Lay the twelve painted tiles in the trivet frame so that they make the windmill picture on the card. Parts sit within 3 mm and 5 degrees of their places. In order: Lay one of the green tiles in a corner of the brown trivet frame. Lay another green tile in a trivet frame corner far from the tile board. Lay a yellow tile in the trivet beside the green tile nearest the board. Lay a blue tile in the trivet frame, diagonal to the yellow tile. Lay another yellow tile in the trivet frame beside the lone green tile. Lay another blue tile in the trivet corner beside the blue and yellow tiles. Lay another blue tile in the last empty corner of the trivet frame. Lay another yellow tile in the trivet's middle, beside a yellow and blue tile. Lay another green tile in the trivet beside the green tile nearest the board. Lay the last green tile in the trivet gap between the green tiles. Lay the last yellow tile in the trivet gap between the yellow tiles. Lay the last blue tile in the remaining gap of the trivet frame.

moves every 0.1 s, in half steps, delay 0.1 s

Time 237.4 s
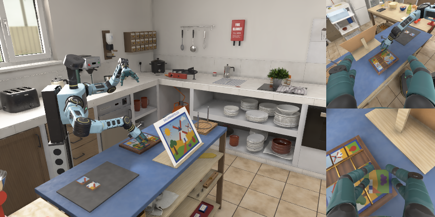C519 R465691640555578529540506409023t519478629i519518628m481533631r481466631e386634568 L434603722529557423404514474112t519566631i519434631m481434631r481566631e378630792

R534506584502448496500
R535508581503448498500
R532510576505452497500
R528510569505458497500
R521512553503468498500
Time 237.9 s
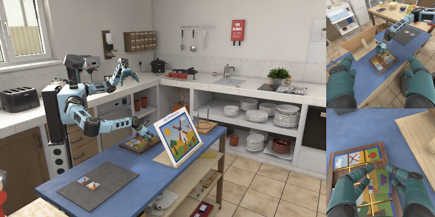C519 R472693657543577548569507428023t519478629i519518628m481533631r481466631e396638577 L434603722529558424404513474112t519566631i519434631m481434631r481566631e378630792

R514510536502478499500
R507508521502486499500
R501506511
R500504504
R498502501
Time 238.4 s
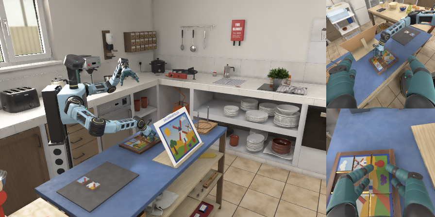C519 R475696663536576554578508438023t519478629i519518628m481533631r481466631e400640581 L434603722529557423404513474112t519566631i519434631m481434631r481566631e377630792

hold
hold
hold
hold
hold
R497498499
hold
hold
R497498499
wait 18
R497508499
R496516500498500501500
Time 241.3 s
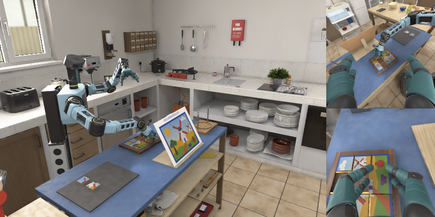C519 R475696663536576555578507438023t519478629i519518628m481533631r481466631e399640581 L434603722529557423404513474112t519566631i519434631m481434631r481566631e377630792

R496520500
R497514502
R497508499
R498504497
R497502495
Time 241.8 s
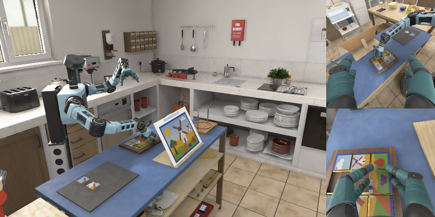C519 R475699663536576554578507438023t519478629i519518628m481533631r481466631e400641582 L434603722529557423404513474112t519566631i519434631m481434631r481566631e377630792

R498500492499500498500
R495500496498500497500
R495500498496500493500
R496502500
hold
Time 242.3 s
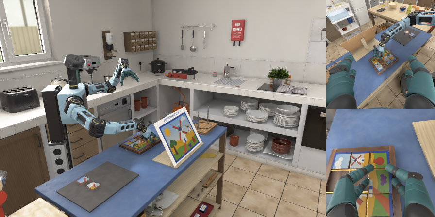C519 R474699662537576553578505438023t519478629i519518628m481532631r481466631e399641581 L434603722529557423404513474112t519566631i519434631m481434631r481566631e377630792

hold
hold
R497498499
hold
hold
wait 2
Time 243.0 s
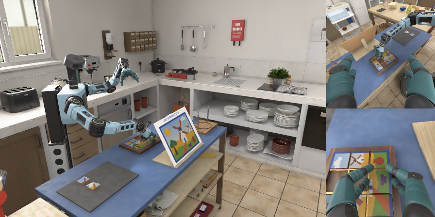C519 R474700662538576553578504438023t519478629i519518628m481532631r481466631e399641581 L434603722529557423404513474112t519566631i519434631m481434631r481566631e377630792

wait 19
R497500499i500501500
R497502499t500495501i500507502m500493499r500508499
R497500499t500486502i500517503m500503500r500498500
Rt500481502i500522502m500508500r500493500
R497494499m500509500r500492500
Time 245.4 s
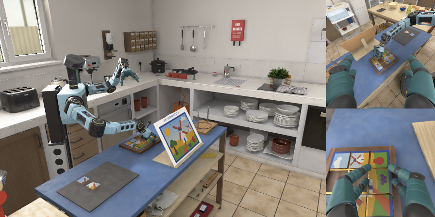C519 R474700662538576553578504438048t519466631i519531631m481535631r481464631e399641581 L434603722529557423404513474112t519566631i519434631m481434631r481566631e377630792

R497488499m500508500
R496482498m500504500r500497500
R494476494498502501500m500501500
R486468480498508501500
R477460463497514502500
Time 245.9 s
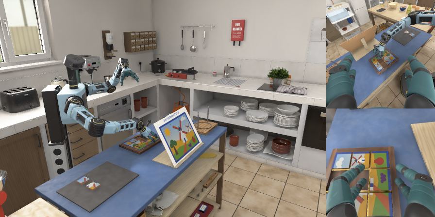C519 R474697661539576552577504437066t519459631i519541631m481542631r481459631e398639580 L434603722529557423404513474112t519566631i519434631m481434631r481566631e377630792

R462458437497522502500
R447460411495530503500
R436466391494538506500
R430474381494542506500
R428480378494542506500
